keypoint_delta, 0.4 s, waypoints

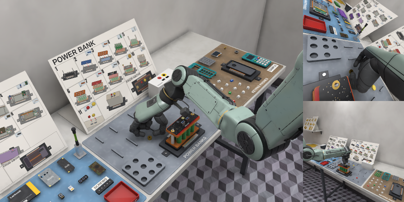R -33 827 811, 0 100 -1, -100 0 -5, 12, tips 22 34 128, 23 78 130, 8 52 90, -13 49 80. Base. Camera 1665, -2 64 77, 100 3 0

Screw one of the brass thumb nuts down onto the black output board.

R501518500504500501495500501t500501500i500500500m500500500r500499500
